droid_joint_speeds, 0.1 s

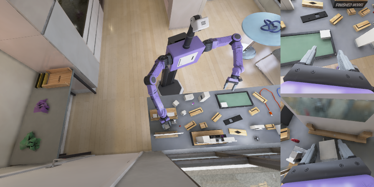R joints 116 50 22 82 99 11 19, 653 -428 51, 64 6 -77, 10 -100 0, 67. L joints 116 88 52 116 82 44 -22, 527 325 140, 55 -38 -74, -58 -82 0, 69. Torso joints 795. Base. Camera 741 -630 1347, -39 5 -92, 33 94 -9

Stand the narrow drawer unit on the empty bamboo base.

[0.01, 0.00, -0.02, 0.01, -0.01, -0.01, 0.02, 0.90, 0.00, 0.00, 0.00, 0.00, 0.00, 0.00, 0.00, 0.27, 0.000, 0.000, 0.000, 0.00]
